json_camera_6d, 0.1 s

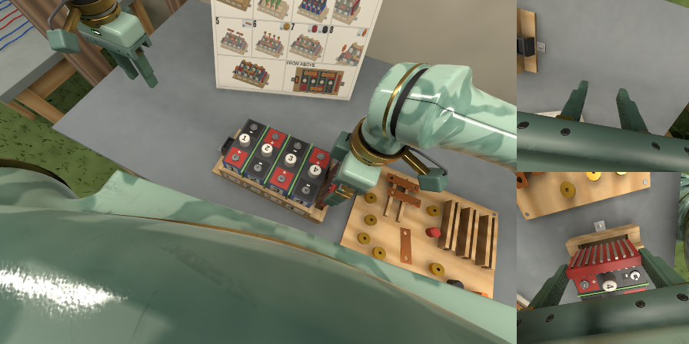R 161 10 405, -1 38 93, -46 82 -34, 99. L -249 -204 433, 0 38 92, -89 -41 17, 42. Base. Head 19 68. Camera 497, 0 -38 -92
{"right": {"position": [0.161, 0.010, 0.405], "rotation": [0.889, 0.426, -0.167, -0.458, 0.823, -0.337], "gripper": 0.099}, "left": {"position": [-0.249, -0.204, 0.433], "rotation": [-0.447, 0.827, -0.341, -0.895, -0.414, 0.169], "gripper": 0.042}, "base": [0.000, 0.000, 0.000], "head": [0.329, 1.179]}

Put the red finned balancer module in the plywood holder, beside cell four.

{"right": {"position": [0.160, 0.014, 0.416], "rotation": [0.889, 0.427, -0.167, -0.458, 0.823, -0.337], "gripper": 0.089}, "left": {"position": [-0.249, -0.204, 0.433], "rotation": [-0.447, 0.827, -0.341, -0.895, -0.414, 0.168], "gripper": 0.042}, "base": [0.000, 0.000, 0.000], "head": [0.329, 1.179]}
